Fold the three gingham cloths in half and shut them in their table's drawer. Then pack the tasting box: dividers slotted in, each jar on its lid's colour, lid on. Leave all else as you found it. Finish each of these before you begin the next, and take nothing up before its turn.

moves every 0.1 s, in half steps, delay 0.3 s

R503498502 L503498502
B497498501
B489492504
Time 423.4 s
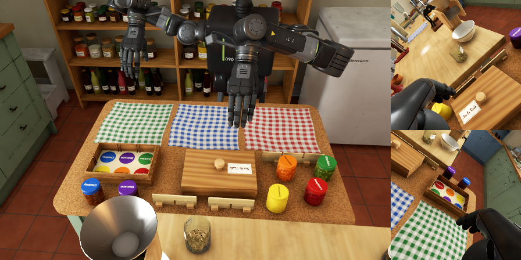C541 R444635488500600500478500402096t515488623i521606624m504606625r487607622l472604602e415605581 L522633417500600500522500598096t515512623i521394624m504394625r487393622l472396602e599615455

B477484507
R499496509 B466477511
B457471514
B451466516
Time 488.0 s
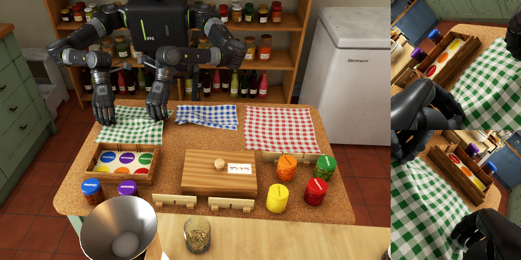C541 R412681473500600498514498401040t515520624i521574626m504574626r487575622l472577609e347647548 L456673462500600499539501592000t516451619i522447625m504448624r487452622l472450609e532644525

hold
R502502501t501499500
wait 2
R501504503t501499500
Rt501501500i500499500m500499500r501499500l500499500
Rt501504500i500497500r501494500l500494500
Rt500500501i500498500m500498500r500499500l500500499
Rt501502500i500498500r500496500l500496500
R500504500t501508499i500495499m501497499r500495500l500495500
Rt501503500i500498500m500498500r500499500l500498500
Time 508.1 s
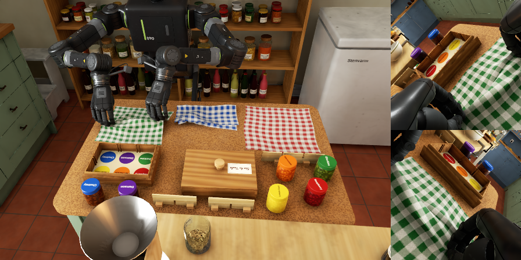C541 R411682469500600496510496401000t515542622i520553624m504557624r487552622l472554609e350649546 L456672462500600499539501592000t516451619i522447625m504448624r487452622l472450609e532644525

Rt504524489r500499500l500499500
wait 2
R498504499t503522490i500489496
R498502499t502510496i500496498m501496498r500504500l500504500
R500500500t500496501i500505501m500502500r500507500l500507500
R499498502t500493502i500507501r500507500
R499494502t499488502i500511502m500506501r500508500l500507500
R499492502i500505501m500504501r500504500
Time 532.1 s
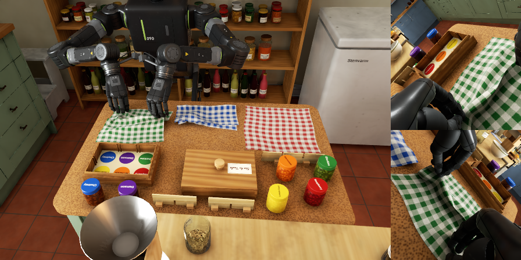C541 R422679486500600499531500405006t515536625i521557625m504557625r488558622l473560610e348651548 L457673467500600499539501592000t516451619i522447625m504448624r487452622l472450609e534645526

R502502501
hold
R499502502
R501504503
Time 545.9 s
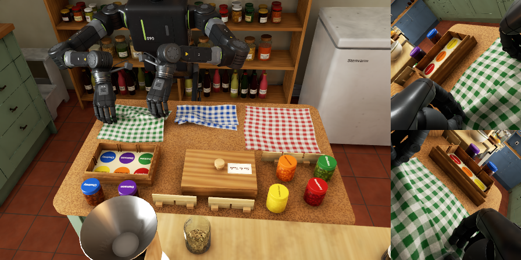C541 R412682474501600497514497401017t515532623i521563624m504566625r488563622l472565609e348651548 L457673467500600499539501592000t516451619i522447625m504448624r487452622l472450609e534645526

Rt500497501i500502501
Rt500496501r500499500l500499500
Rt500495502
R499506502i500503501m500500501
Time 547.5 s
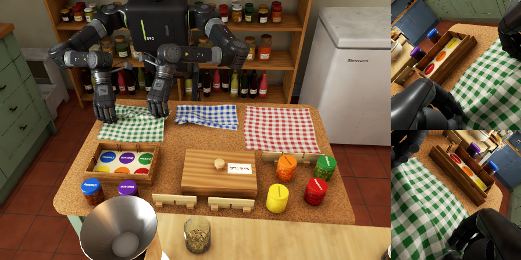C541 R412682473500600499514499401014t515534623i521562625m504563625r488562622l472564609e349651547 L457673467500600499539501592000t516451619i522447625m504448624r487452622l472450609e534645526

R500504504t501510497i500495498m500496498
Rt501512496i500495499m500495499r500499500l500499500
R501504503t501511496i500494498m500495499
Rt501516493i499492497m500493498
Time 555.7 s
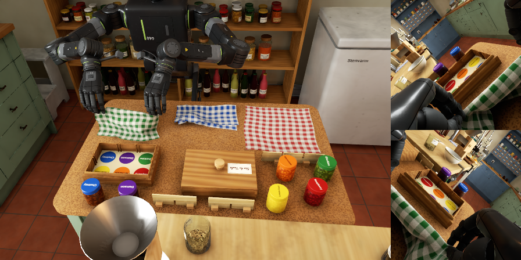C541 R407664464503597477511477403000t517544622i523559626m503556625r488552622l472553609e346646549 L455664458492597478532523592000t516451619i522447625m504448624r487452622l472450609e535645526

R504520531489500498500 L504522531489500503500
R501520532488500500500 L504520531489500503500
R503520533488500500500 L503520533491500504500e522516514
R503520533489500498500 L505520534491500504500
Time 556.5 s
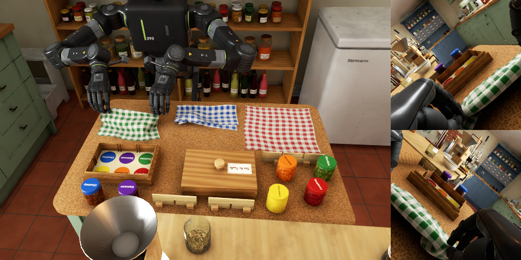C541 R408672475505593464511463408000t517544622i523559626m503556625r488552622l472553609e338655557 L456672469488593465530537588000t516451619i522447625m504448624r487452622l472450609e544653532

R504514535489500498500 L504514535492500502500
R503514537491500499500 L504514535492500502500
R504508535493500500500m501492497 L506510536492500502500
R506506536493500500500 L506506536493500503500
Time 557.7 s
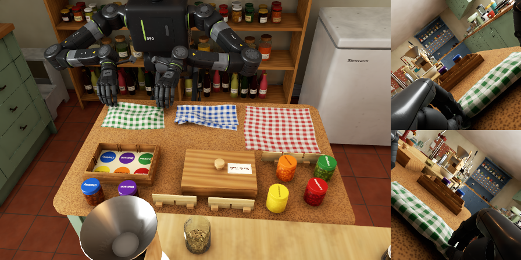C541 R410678493506587451510451414000t516544622i521559626m504555625r488551622l472553609e332663568 L458678488484587453528550582000t516451619i522447625m504448624r487452622l472450609e551662540

Le503494499
hold
hold
hold
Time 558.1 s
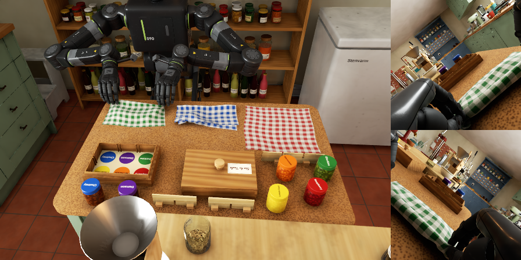C541 R411678496506587451510451414000t516544622i521559626m504555625r488551622l472552609e332663569 L459678491484587453528550582000t516451619i522447625m504448624r487452622l472450609e552663540

R502498501498500499500t502522489i499483493r500501500l500501500 L501498503t502486494i498514494r500499500
Rt500510496i499489496m500497498r500504500l500504500 Lt501496499i499507497m500501499r500495500l500496500
R501498503t499495501i500498499m500503500r500508500l499508500 Lt499510504i499497500m500494501r500490500l500492500
Rt499491502i500500499l500506500 L500498504t499513504i499496500r500491500l500493500
Rt499486502i500505499m500507500r500508500l500507500 Lt500519504i500492500m500491501r500490500l499491500
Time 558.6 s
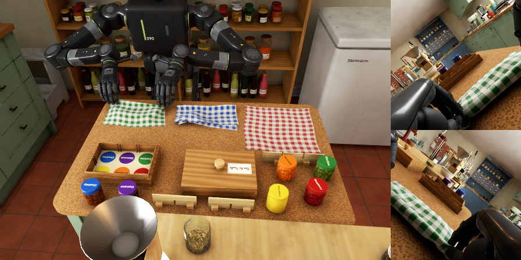C541 R411678496506587451510451414000t516544622i521559626m504555625r488551622l472553609e332663569 L459678491484587453528550582000t516451620i522447625m504448624r487452622l472450609e552662540

R501498503t499492501i500503500m500503500r500503500l501503500 L500496504499500502500t500509502i499497500m500497500r500497500l500495500
Rt499492500i500506500m500506500r500507500l500508500 Lt500508500i499493500m500493500r500493500l500493500
R502498504497500501500t500496500l500506500 Lt500505500i499495500l501494500
L501498503t500504500l500495500
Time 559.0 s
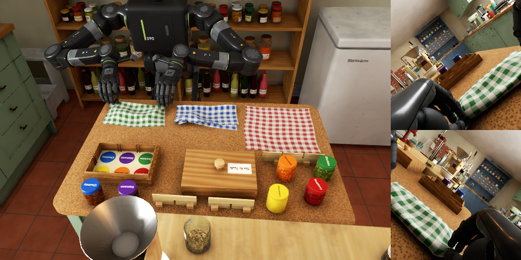C541 R411678497506587451510450414009t515536624i521559625m504559625r488559621l472560609e332663569 L459678491484587453528550582006t515463624i522442625m504442625r487441622l472441609e552662540

hold
hold
hold
R501498510503500499500t500498500i500502500m500502500r500501500l500502500 L504498509501502498500t500502500i500498500m500498500r500498500l500498500
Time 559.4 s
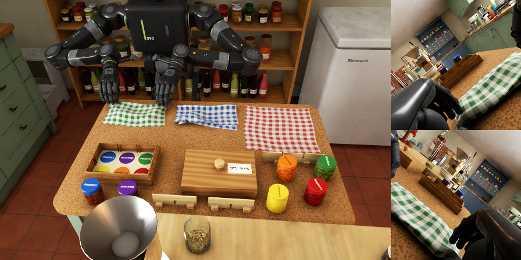C541 R411678497506586450510449414021t515529624i521565625m504565625r488566621l472568609e332664569 L459678492483587453528550582021t515471624i521436625m504435625r487435622l473433609e552662540

R500496519504500500500t500497500i500503500m500503500r500503500l500503500 L504496519t500503500i500497500m500497500r500497500l500497500
R500492531506498501500t500495500i500505500m500505500r500505500l500504500 L508494529504502498500t500505500i500495500m500495500r500495500l500495500
R500490533509498501500t500497500i500503500m500503500r500503500 L508492533507502497500t500502500i500497500m500498500r500497500l500498500
R500490526512498500500t500495500i500505500m500505500r500505500l500505500 L506490525510502495500t500505500i500495500m500495500r500495500l500495500
R500488514513498501500t500497500i500503500m500503500r500502500l500503500e497476489 L502488515512502496500t500503500i500498500m500497500r500498500l500497500
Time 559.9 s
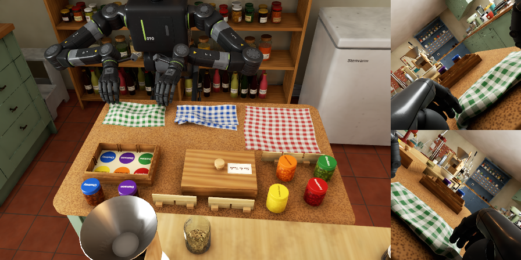C541 R411678498506587451510451414025t515527624i521567625m504567625r488567621l472570609e332663569 L459678493484587453529549582024t515473624i521434625m504433625r487433622l472431609e553662541

R500484507515498502500t500495500i500505500m500505500r500505500l500505500 L501484506515502495500t501505500i500495500m500495500r500495500l500495500
R501480503517498503500t500498500i500502500m500502500r500502500l500502500 L500480500515502495500t501502500i500498500m500498500r500498500l500498500
R501472498520498503500t500496500i500504500m500504500r500505500l500504500 L499474497516502493500t500505500i500495500m500496500r500495500l500495500
R500468496521498504500m500502500r500502500 L499470497519502493500t500503500i500498500m500498500r500498500l500498500e487460480
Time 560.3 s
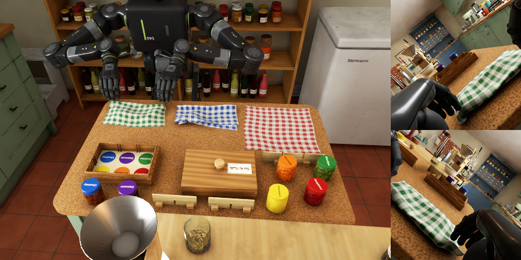C541 R411677503506589456511455411034t515522624i521571625m504571625r488572622l472574609e331661569 L460677498485589457531545584033t514477624i521429625m504429625r487428622l472426610e553660540

R500462496521498504500t500495500i500505500m500504500r500504500l501505500 L499464497521502492500t500505500i500495500m500495500r500495500l500495500
R500460496524500503500t500498500i500502500m500502500r500502500l501502500 L500458496522502490500t500502500i500498500m500498500r500498500l500498500
R500456493524500503500t500496500i500504500m500504500r500505500l500504500 L499454494524500492500t500505500i500495500m500495500r500495500l500496500
R498454492526500504500i500502500m500502500r500502500l500502500 L498452492524500492500t500502500i500498500m500498500r500498500l500498500
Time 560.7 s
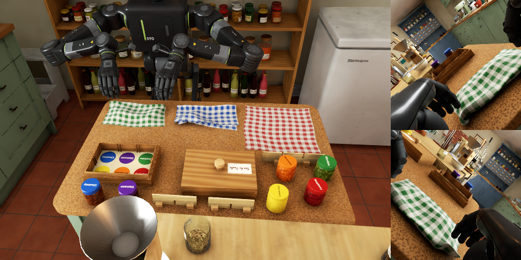C541 R411673503505595468514468406043t515518624i521576625m504576625r488577622l472579609e332655565 L460673498488594469534534588043t515482624i521424625m504424625r487423622l472421610e551655537

R500458493521498504500t500496500i500503500m500504500r500503500l500503500 L498458492521500492500t500504500i500497500m500496500r500497500l501497500
R500466496517498503500r500502500 L500466493517502492500i500498500m500498500
R501480498511500502500m500502500 L501480498
R500488500 L502488501504500498500
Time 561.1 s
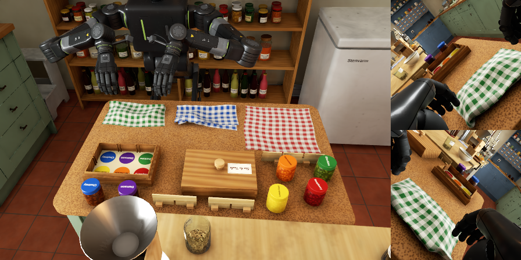C541 R411665502503599483514483402051t514514624i521580625m504580625r488581622l472583609e335648559 L460665497494598484536518592052t515486624i521420625m504420625r487419622l472417610e547647533

hold
L499498502
hold
R501502503496500500500t501501500m500499500r500499500l500499500 L498502503496500502500t500499500i500501500m500501500
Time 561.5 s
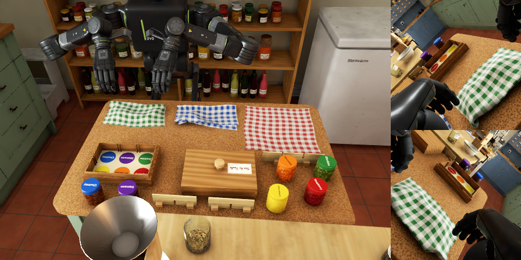C541 R410661502501600492515492401056t514512624i521582625m504582625r487583622l473585609e337645555 L460661496497600492537509593056t515489624i521418625m504418625r487418622l473415610e545643531

R501508503489498498500 L495508504490502505500
R502518504479498496500t501502500i500499500r500498500l500498500 L491518506481502507500t500497500r500502500l500502500
R504526505471496494500t500508499i500496500m500499500r500498500 L489526507474502512500t501492500i500504500m500502500
R503530507468496494500t500501500i500500501r500497500l500497500 L487530506470502514500t500499500i500501500m500500501r500504500l500503500
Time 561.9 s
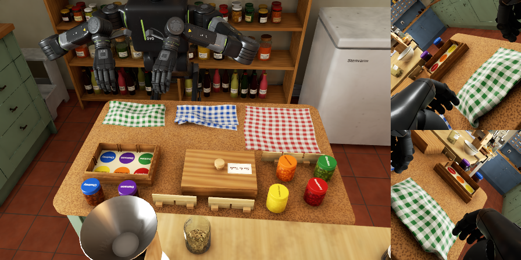C541 R410661501501600491515491402056t515512624i521582625m504582625r487583622l473584609e337645556 L460661496497600491536509593055t515489624i521418625m504418625r487418622l473415610e544643530

R503530507468496494500t500509499i500495500m500497500 L487532506470504514500t500491499i500505500m500503500
R504530505470496495500t500501500i500498500m500498500r500498500 L486530503472504511500t500499500i500502500l500500499
R503528502473496495500t500503500m500499500r500497500l500498500 L488526500475504510500t500497500i500502500r500502500l500503499
R503526502476498497500t500510499i500494500m500496500r500496500l500497500e486528529 L489526498479502511500t501490498i500506499m500504499r500503500l500504500
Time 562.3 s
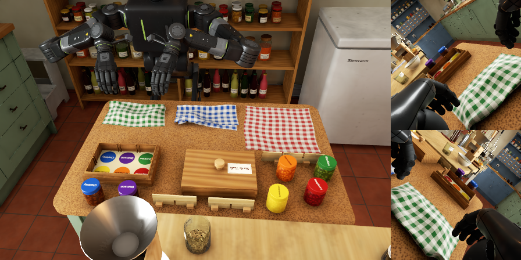C541 R411666501505597476517475405049t515517624i521580625m504581625r488580622l473582609e333651561 L458666496490597476537526590048t515483624i521421625m504419625r487420622l473418610e547649533

R503524502480498497500t500500501i500497500m500495500l500497500 L490524496482502510500t500500501i500503500m500504500
R503522502485498498500t500500501i500497500r500497500l500496500 L493524496486502508500t500495500i500504500m500502500r500504500l500504500e506522513
R503520502488498497500t500499500i500499500m500499500 L495520492488502504500t499504501i500500501m500501501l500502500
R504518498t500507499i500496500r500498500 L496518491t499500500l500502500
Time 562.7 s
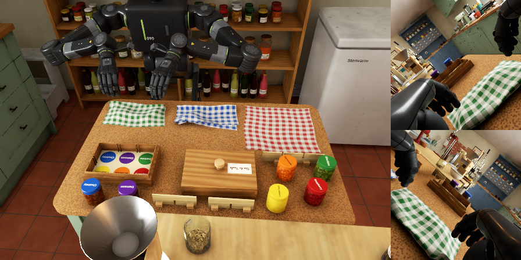C541 R412671501508591459518458411041t515521624i521576625m504579625r488577622l472579609e330657568 L455671496483591461536543583040t515479624i521424625m504423625r487423622l473421609e550657537

R503516492t500501500i500500501 L497516486t500502500i500501500m500503500
R501514484t500504500i500498500m500498500 L497514482t500501500i500501500
R498514477t500496500i500501500 L497514475
R496510472m500498500 L498510473
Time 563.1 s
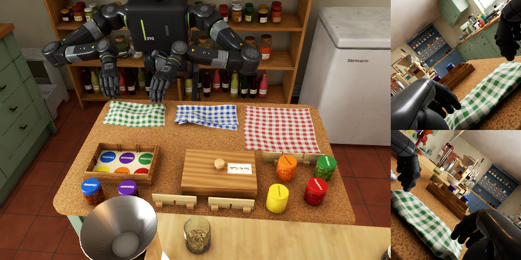C541 R412675501510587451518450415035t515524624i521572625m504575625r488574622l472575609e329661571 L454675494479587454536550579037t515478624i521427626m504425626r487427622l473425609e551661539

R496506469t500496500 L496506472
R495502474 L499502476
R498500480 L498500480
R500498488 L500500486
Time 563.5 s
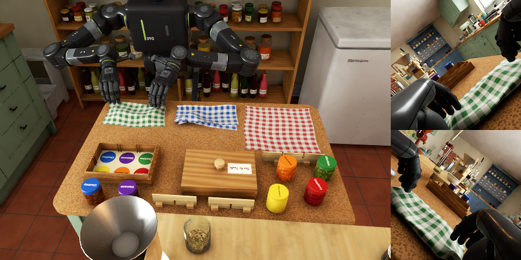C541 R412678497510587451518450415033t515524624i521572625m504573625r488573622l472575609e330663571 L453678490479587454536550579036t515478624i521428626m504428625r487427622l473425609e550662539

hold
hold
hold
Rt500502500i500498500m500498500r500498500l500498500 Lt500499500i500502500m500502500r500502500l500502500
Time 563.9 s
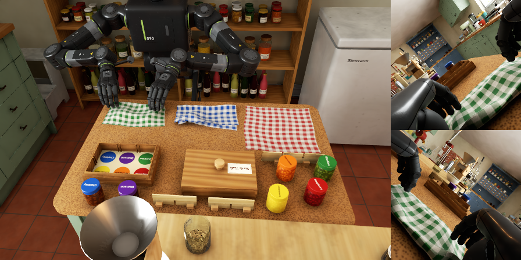C541 R412679492510587451518450415036t515522624i521572625m504573625r488573622l472575609e331663570 L453678485479587454536550579035t515478624i521428626m504428625r487427622l473425609e549662538

Rt500504500i500497500m500499500r500494500l500494500 Lt500496500i500503500m500501500r500507500l500506500
Rt500501500i500498500m500499500r500498500l500498500 Lt500490498i500506499m500502499l500506500
Rt500505499i500497499m500499500r500496500l500496500 Lt501485497i500508498m500504499r500505500l500505500
R499498502t500499500i500501500r500502500l500502500 Lt500502500i500499500m500501500r500497500l500497500
Rt500501500i500499500m500498500r500499500l501500500 Lt499505502i500498501m500501501r500498500l500498500
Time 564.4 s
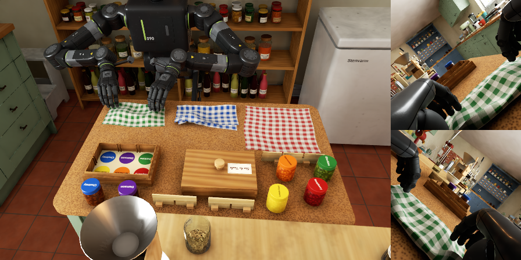C541 R412679492510587451518450415032t515524624i521570625m504572625r488569622l472571609e331663569 L453679485479587455536550579032t515476624i521430626m504429625r487431622l473429609e549662538

Rm500499500r500497500l500497500 Lt499507502
R502500501t501508498i500495499m500498499
Rt500501500i500499500m499500500r500499500l500498500
Rt500507499i500497499m500498500r500498500l500498500 Lt500498500i500502500m500502500r500502500l500502500
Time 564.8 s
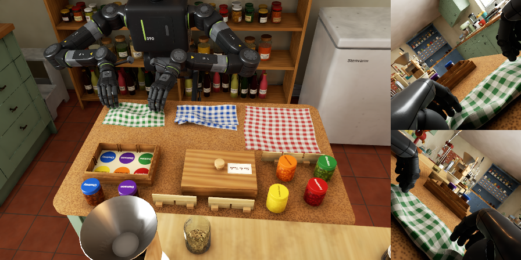C541 R411679492510587451518450415030t515525624i521569625m504570625r488569622l473571609e331663570 L452679485479587454536550579027t515474624i521432625m504431625r487431622l473429609e549662538

Rt499498502i500500501m500497501r500501500l500501500 L502500501t500495499i500503499r500506500l500506500
Rt500506499i500496500m500498500r500498500l500498500 Lt500499500i500501500m500502500r500501500l500502500
Rt500497501i500500501m500499500r500501500l500501500
Ri500501500r500501500 L499498502l500498500
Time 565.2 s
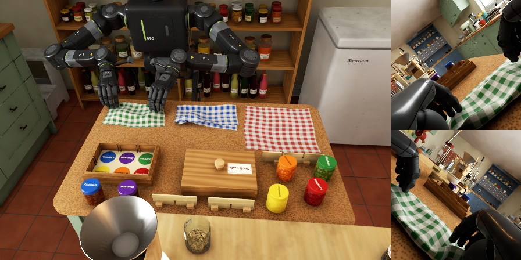C541 R412679492510587451518450415022t515530623i521566625m504569625r488566622l472568609e331663570 L452679485479587454536550579026t515474625i521433626m504432625r487433622l473430609e549662538

R500498500t500498501i499500500r500497500l500497500 Lt500497500i500502500m500501500r500504500l500503500
R500500500t500506499i500496499m500499500r500495500l500495500 L499500502t501489497i500506498m500503499r500506500l500506500
Rt500501500i500499500m500501500r500498500l500498500 Lt502482494i500510497m500505498
Rt500506499i500497500m500498500r500497500l500498500 Lt501485496r500504500
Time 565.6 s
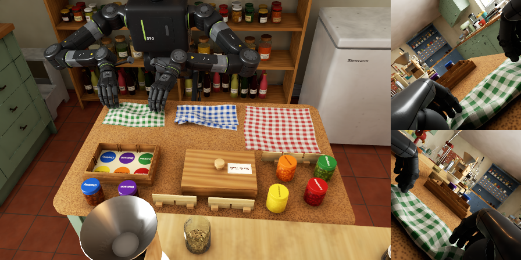C541 R412679492510587451518450415023t515528624i521566625m504567625r488566622l472568609e331663570 L452679484479587454536550579024t515473624i521433626m504434625r487433622l473432609e549662538

Rt500497500i500501500r500503500l500503500 Lt500494498i500503499
Rt500500501i500499500m500496500r500501500l500501500 Lt500493498i499505499m500503500l500501500
Rt500503500i500498500m500499500r500498500l501497500 Lt501492497m500504499r500501500l500502500
R501500503t500500501i500499500m500499500r500499500l501499500 Lt500494498r500501500
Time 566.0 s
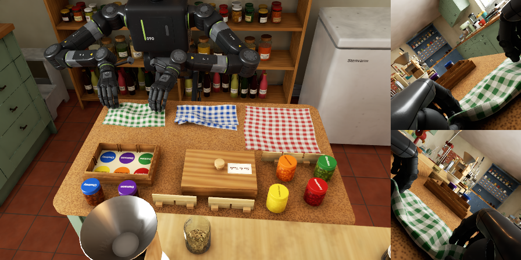C541 R411679492510587451518450415017t515533624i521563625m504566625r488562622l472564609e331663570 L452679484479587454536550579003t516458621i521442623m504438624r487440622l473438609e549662538

Rt500499500m500499500 Lt500496499i500504499m500503500r500502500l500502500
Rt499500500m500501500r500498500l500499500 L502500501t500494498i500505499m500503500l500502500
Rt500506499i500498500m500499500r500496500l500496500 Li500506499r500502500l500502500
R500498500t500502500i500499500m500498500r500499500l500499500 Li500505499r500502500l500502500
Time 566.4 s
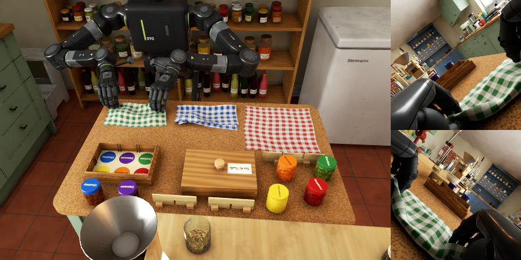C541 R412679492510587451518450415015t515533624i521562625m504564625r488562622l473564609e331663570 L452679484479587454536550579001t516457621i520442624m504440624r487441622l473439609e549662538

Rt500504499m500499500r500498500l500498500 Lt500497499i500504499
Rt501513495i500493498m500496499r500498500l500498500 Lt501491497i500507498m500504499l500501500
R502500501t503524490i500488496m500494498r500497500l500497500 L500500500t501489496
Rt503525488i499486495m500493497 Lt502481492i500512496m501506498r500501500l500501500
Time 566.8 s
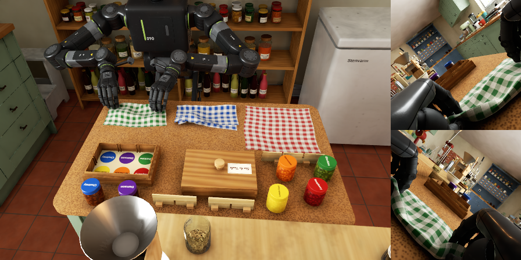C541 R411679492510587451518450415012t515535624i521561625m504562625r488560622l473562609e331663570 L453680484479586454536550579001t516458621i521442624m504441624r487444622l472442609e549663538

Rt503520490 Lt502479490i499514494m501507497r500502500
Rt503520490m501494498r500499500l500499500 Ll500502500
Rt503520490i500487495 L501500503t502479489i499515494m500507497
R499500502r500499500l500499500 Lt502478489
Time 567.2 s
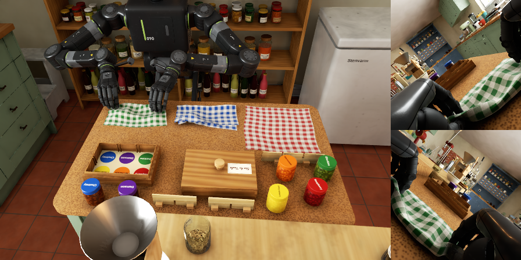C541 R412680491510587451518450415000t516544621i521557624m504559624r488557622l473559609e331664570 L452680484479586454536550579000t517457622i521442625m504442624r487445622l472443609e549663538

Rt503521490i500486495m500494498r500499500l500499500 Li500516494
Rr500499500l500499500 Lm500507497r500501500
Rm500493497r500499500l500499500 Lm500508497l500501500
Rt503522489i499485494r500498500l500498500
Lt502477489i497517493m501508497
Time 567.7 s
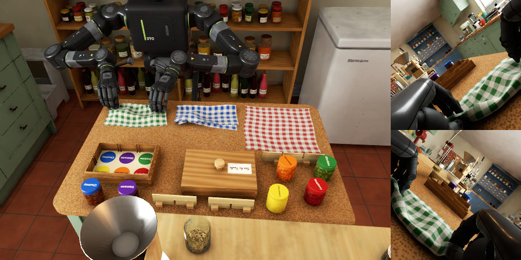C541 R411680491510587451518450415000t516545621i521558625m505559624r488556622l472558609e331664570 L452680484479586454536550579000t517457622i522442625m504442624r487446622l472445609e549663539

Lr500501500
Rm500492497
hold
Ll500501500
R502496501i499484494 L500496500
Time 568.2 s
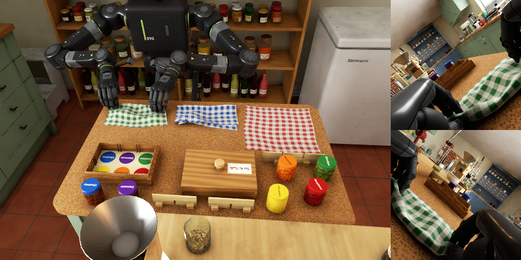C541 R411680491510587451518450415000t516545622i521558625m504559625r488554622l472556609e331664570 L452680484479586454536550579000t516457622i520441625m504443625r487447622l472446609e549663539

R501488498500502500500 L501488498
R500476496502504501500 L499478497503500499500
R501464491504506500500e508476476 L501466494504502498500e497468486
R499456487506506501500 L501458491507502497500
R498454485508506503500 L501452487507502497500
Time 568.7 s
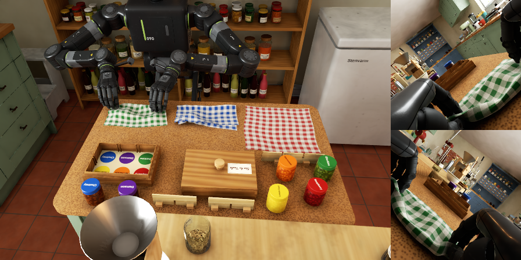C541 R411680491510587451518450415000t516545622i521558625m504559625r488554622l472555609e331664570 L452680484479587454536550579000t516456622i520441625m504443625r487448622l472446609e549663538

R499456483508504503500 L499454487507500497500
R498456480507502500500 L498454485507500497500
R497456479506500501500 L499456483507500497500
R496456476506500501500 L500456481507500497500
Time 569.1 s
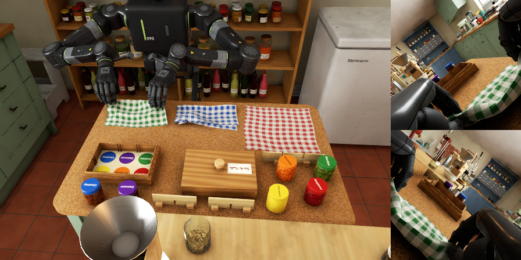C541 R411672488507589455514454412000t516545622i522558625m504558625r488554622l472555609e333659565 L452672482480589458537546580000t516456622i519441625m504443625r487448622l472446609e548657536

R497456475506498501500 L498456480507498497500
R496456472506498501500 L499456476505498496500
R496458472506496501500 L498458473505496496500
R495460471504498500500 L497460470504496498500
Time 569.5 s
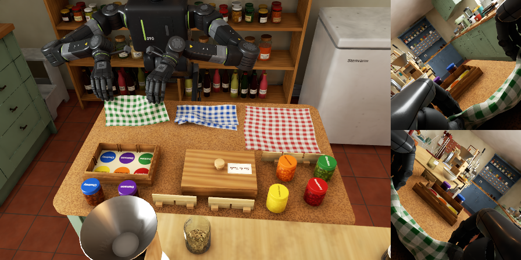C541 R410664484506591459514458410000t516545622i522558625m504558625r488554622l472555609e335654560 L452664478482591462538542582000t516456622i519441625m504443625r487448622l472446609e546651533

R494462468504498500500 L497462470506496499500
R495466466504498500500e514472481 L497468470506498499500
R496472465504498500500 L499472468504498498500
R496478465504498500500 L498478466504498498500e481476488
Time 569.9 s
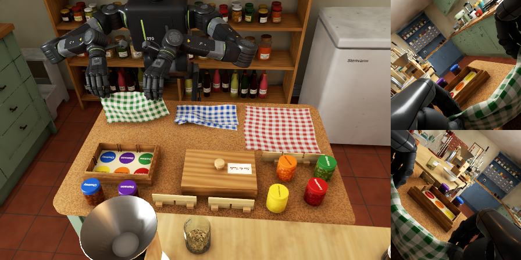C541 R409657478507593463516462409000t516545622i522558625m504558625r488554622l472555609e337649557 L452657473485592465537538585000t516456622i519441625m504443625r487448622l472446609e542646530

R498484466504500500500 L498482466504500498500
R494484464504500500500 L498486466504500498500
R497486463504500500500 L496486465504500498500
R497486460504500500500 L496488462504500498500
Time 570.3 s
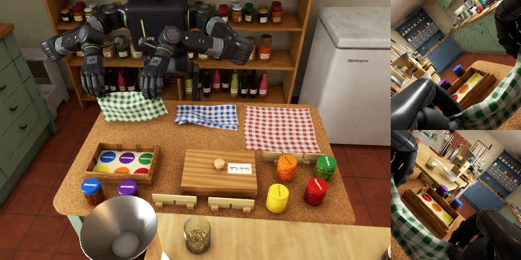C541 R409652471507594466518465408000t516545622i522558625m504558625r488554622l472555609e340645553 L451652467487594468536534587000t516456622i519441625m504443625r487448622l472446609e539642527

R498488458503500502500 L498488458
R497490456503500502500 L499490457503500499500
R499490457503500502500 L499490457503500499500
R497492456 L497492456504500498500
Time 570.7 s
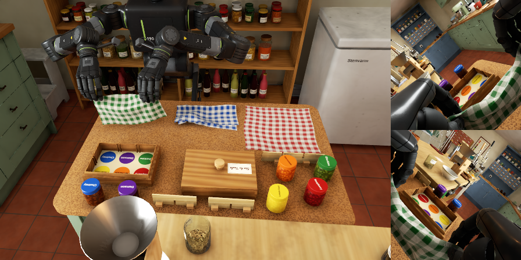C541 R408650464506595469518469407000t516545622i522558625m504558625r488554622l472555609e344642549 L451650459488595471537531587000t516457622i519441625m504443625r487448622l472446609e535639525

R498492454503500499500 L496492453504500498500
R496494453503500499500 L495492452
R498492454503500499500 L496494453503500499500
R500496462502502501500 L498496461
